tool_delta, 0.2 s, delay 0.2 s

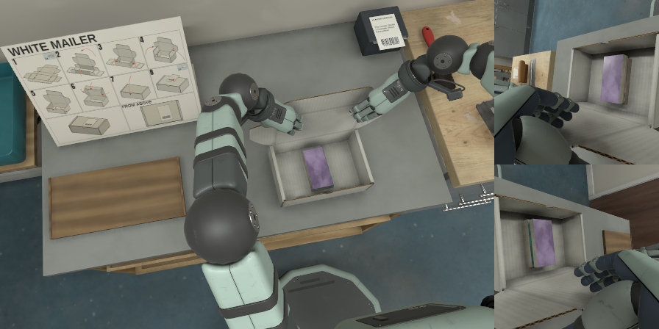R 287 787 399, -8 94 34, -76 17 -63, 78, tips 13 -6 105, 18 85 105, 3 84 106, -11 85 103. L 57 785 350, -7 94 34, -95 -17 27, 77, tips 12 6 105, 18 -84 105, 3 -84 105, -11 -84 102. Base. Camera 1006, -1 95 31, 100 1 0

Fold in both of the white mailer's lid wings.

R499500502500500500500t500500500i500500500m500500500r500500500 L499500502500500500499t500500500i500500500m500500500r500500500 B500500500
